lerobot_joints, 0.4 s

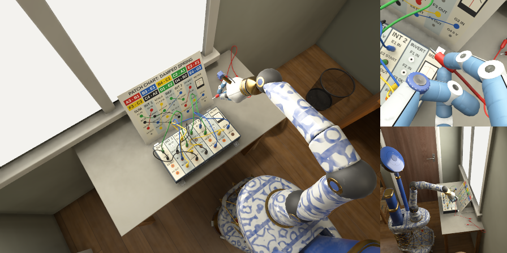R joints -15 4 -25 101 23 49 67, 562 -9 205, 50 19 -84, 8 -98 -17, 17, tips 0 28 102, 10 3 146, -9 6 146. Torso joints 329. Base. Camera 267 357 995, 30 -22 -93, -58 -82 1
{"j1.pos": -14.6, "j2.pos": 4.1, "j3.pos": -24.6, "j4.pos": 100.8, "j5.pos": 23.4, "j6.pos": 49.1, "j7.pos": 67.3, "grip.pos": 12, "thumb_x.pos": 0.0, "thumb_y.pos": 28.1, "thumb_z.pos": 102.1, "index_x.pos": 9.9, "index_y.pos": 3.1, "index_z.pos": 145.6, "middle_x.pos": -8.7, "middle_y.pos": 5.9, "middle_z.pos": 146.1, "t1.pos": 329.2, "forward.pos": 0.0, "left.pos": 0.0, "turn_left.pos": 0.0}

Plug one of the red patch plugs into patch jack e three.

{"j1.pos": -26.3, "j2.pos": -10.3, "j3.pos": -7.4, "j4.pos": 108.3, "j5.pos": -21.2, "j6.pos": 53.0, "j7.pos": 86.1, "grip.pos": 13, "thumb_x.pos": 0.0, "thumb_y.pos": 28.5, "thumb_z.pos": 101.8, "index_x.pos": -10.8, "index_y.pos": 2.8, "index_z.pos": 135.1, "middle_x.pos": 13.3, "middle_y.pos": 0.1, "middle_z.pos": 133.1, "t1.pos": 329.1, "forward.pos": 0.0, "left.pos": 0.0, "turn_left.pos": 0.0}
